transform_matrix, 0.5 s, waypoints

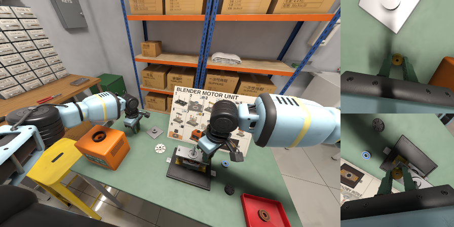R 448 -83 929, -1 -1 -100, -70 71 0, 25. L 607 312 817, -1 0 -100, -99 15 1, 26. Base. Head 12 40. Camera 187 17 1345, 75 15 -64, 20 -98 0
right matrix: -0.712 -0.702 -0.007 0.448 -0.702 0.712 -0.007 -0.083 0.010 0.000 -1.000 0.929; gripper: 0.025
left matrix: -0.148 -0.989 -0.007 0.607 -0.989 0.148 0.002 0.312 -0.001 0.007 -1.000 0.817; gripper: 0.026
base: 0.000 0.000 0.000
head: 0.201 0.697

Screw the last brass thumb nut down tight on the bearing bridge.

right matrix: -0.978 0.209 -0.007 0.449 0.209 0.978 0.000 -0.083 0.006 -0.002 -1.000 0.929; gripper: 0.014
left matrix: -0.147 -0.989 -0.006 0.607 -0.989 0.147 0.002 0.312 -0.001 0.006 -1.000 0.816; gripper: 0.000
